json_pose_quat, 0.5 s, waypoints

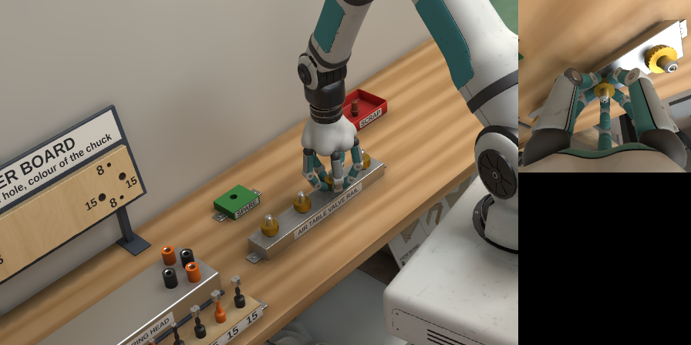R 521 -201 50, 0 0 -100, -99 13 0, 26, tips 0 -22 147, 20 -8 146, 7 19 147, -11 17 146, -21 -5 146. Camera -255 879 1065, 54 -60 -59, -80 -59 -12
{"arm": {"position": [0.521, -0.201, 0.050], "rotation": [0.002, 0.658, -0.753, -0.001], "gripper": 0.026, "thumb": [0.000, -0.022, 0.147], "index": [0.020, -0.008, 0.146], "middle": [0.007, 0.019, 0.147], "ring": [-0.011, 0.017, 0.146], "little": [-0.021, -0.005, 0.146]}}

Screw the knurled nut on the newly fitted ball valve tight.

{"arm": {"position": [0.522, -0.201, 0.054], "rotation": [0.000, 0.656, -0.754, 0.001], "gripper": 0.033, "thumb": [0.000, -0.026, 0.146], "index": [0.024, -0.009, 0.146], "middle": [0.010, 0.024, 0.146], "ring": [-0.015, 0.021, 0.146], "little": [-0.025, -0.007, 0.146]}}
